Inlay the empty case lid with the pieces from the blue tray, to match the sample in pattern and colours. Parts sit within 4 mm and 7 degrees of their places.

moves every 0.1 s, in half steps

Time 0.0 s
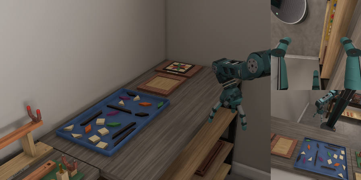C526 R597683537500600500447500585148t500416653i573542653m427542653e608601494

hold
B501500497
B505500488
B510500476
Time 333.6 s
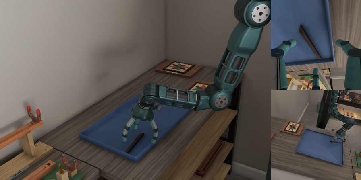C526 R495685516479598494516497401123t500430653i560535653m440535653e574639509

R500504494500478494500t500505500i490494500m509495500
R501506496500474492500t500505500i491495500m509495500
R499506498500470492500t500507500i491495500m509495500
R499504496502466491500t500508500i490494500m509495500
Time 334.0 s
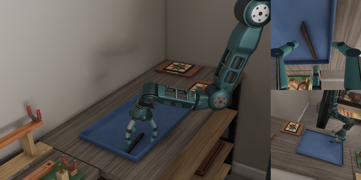C526 R495686515486599490535496406101t500437653i549528653m451528653e574639509

R499506496502462491500t500508500i490494500m509495500
R498506501504458493500t500508499i490494498m510494499
R497504503505456495500t500508500i490494493m510494495
R495504504507456494500t500508499i490494488m510494490
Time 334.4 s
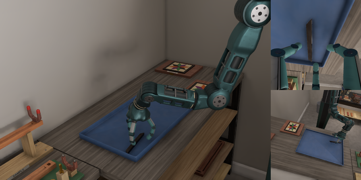C526 R494688515495599491562496422075t500447653i536521649m463521650e573639510

R493504506507460496500t500509500i489494486m511494486
R492504508507464496500t500512494i490494490m510494488
R494502508506466498500t500512491i490494495m510495493
R492500508506470500500t500511487i492495498m509495497
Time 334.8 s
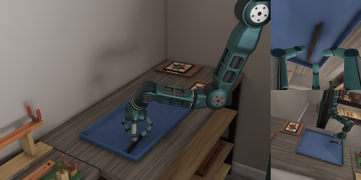C526 R493688516499600495580497441046t500462645i523513637m475514637e573639511

R494502508506476500500t500512489m505497499
R493502506506480500500t500510493m504498500
R493500504504484501500t500508497
R495500504502488499500t500505499
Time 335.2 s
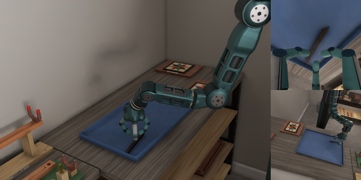C526 R491688518500600499588500452031t500474637i519511636m480511637e573639511

R497502503502492499500t500504500
R499502502t500497500i497499499m503498498
R501502502500498500500t500502500i500500501m501500500
hold
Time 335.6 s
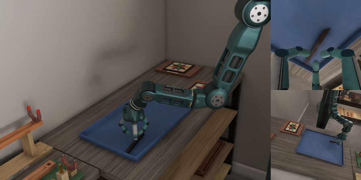C526 R491689518500600500589500455029t500475637i518511636m482511636e572639511

Rt500504500i501501501m499501501
hold
hold
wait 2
R500514500
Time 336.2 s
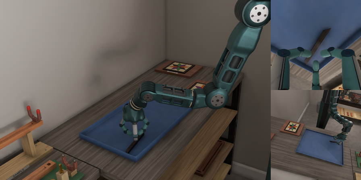C526 R491689518500600500589500455028t500478636i519511637m481511637e573639511

R500528500
R502536499
R502534499
R500528500501502502500
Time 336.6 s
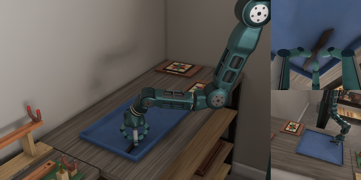C526 R491696518500600500589500455028t500478636i519511637m481511637e573639511

R501518502
R500510500
R500504500
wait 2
Rt500505500i495497500m504497500
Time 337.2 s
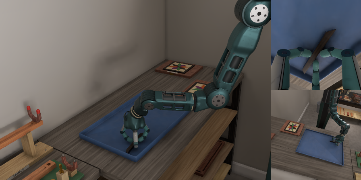C526 R491698518500600500589500454028t500478636i519511637m481511637e573639511

R501502502
Rm505497500
Rt500499499i499499499m501499499
R500502500501498498500t500501498i497498497m503498497
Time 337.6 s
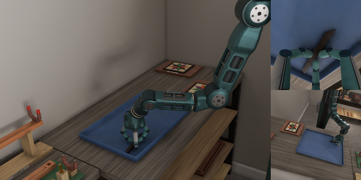C526 R491698518499600500589500454021t500481637i516509637m484509637e573639511

R500502500
R500500500500500500500t500503499
Ri498499499m502499500
R500496500
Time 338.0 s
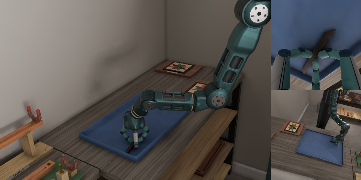C526 R491698518500600500589500455020t500480636i515509636m485509636e573639511

R500482500
R500466500
R500454500
R500450500
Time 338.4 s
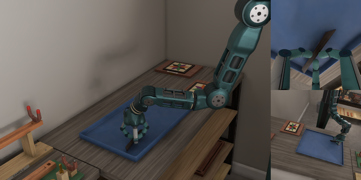C526 R492692518500600500589500455020t500481636i515509636m485509637e573639511

R494460502495508504500
R488476508490516507500
R481482514480526512500
R476478517473536514500
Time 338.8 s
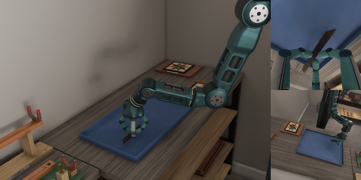C526 R489686520494600493584501445020t500481636i515509636m485509637e572639512

R470472525467548517500
R465468532462556519500
R462464544456564523500
R459460555453568526500
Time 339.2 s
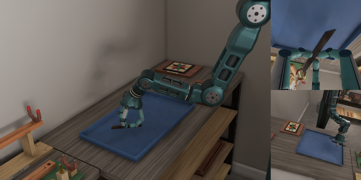C526 R481679526473592472556491418019t500481636i515509636m485509637e570638517

R460456565451570526500
R465454574453570526500
R470452585453570526500
R476452594454570527500
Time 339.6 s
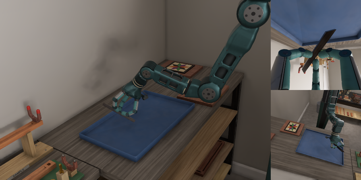C526 R474670539444575465519470407019t500481636i515509636m485509637e570637523

R483452602454570527500
R491452610454570527500
R501454616456570527500
R511458620456568527500
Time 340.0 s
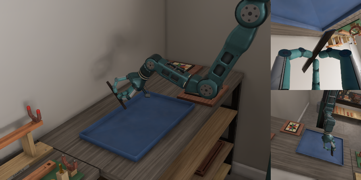C526 R470659562416550479483440422019t500481636i515509636m485509637e571636529

R521464619458566526500
R531470618459564524500
R541474617461562523500i499498500m502498498
R547476616461562525500
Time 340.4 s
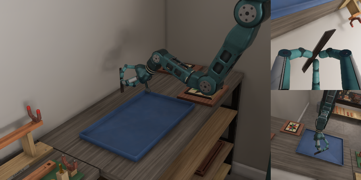C526 R475651588406531510467415458019t500481636i515509636m485509637e573636535

R556482611463562525500i498499498m502499498
R564488609463560525500
R573492604463558525500
R578496601465558524500
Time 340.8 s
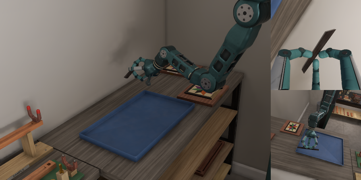C526 R490648615415521548476403501019t500480636i515508636m485508636e576635540

R586504592465558522500
R591508587465558524500
R597512581465558524500
R602516575465558524500
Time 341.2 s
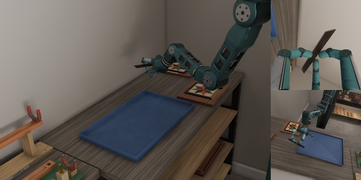C526 R510649635437524574501405532019t500480636i515508636m485508636e580635544

R606520566463558525500
R610524559464560527500
R612528550464560527500
R613532541464560527500
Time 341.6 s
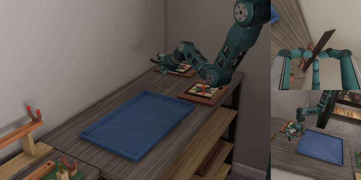C526 R534655648467537587536420548019t500480636i515508636m485508636e585634547

R617536532464562527500
R619540523464562527500
R617542511462564529500
R618546500461566530500
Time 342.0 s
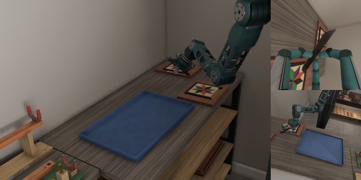C526 R557662653493554584567440544019t500480636i515508636m485508636e591634550

R618548490459566530500
R615548480457568533500
R607550468458570535500
R599548460458570535500
